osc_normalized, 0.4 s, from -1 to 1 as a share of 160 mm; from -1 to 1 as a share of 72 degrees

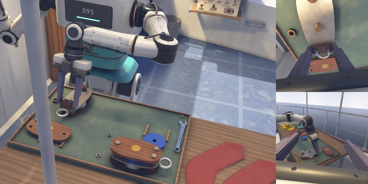R 252 -279 332, 60 80 -7, 79 -60 -7, 128. L 454 44 68, 30 -4 -95, 12 99 0, 55. Base. Camera 1278 471 770, -80 -17 -58, -26 96 8

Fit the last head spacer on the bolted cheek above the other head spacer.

[0.000, 0.000, 0.000, 0.000, 0.000, 0.000, -1.00, -0.001, 0.000, -0.039, 0.001, 0.003, 0.000, 0.27, 0.000, 0.000, 0.000]
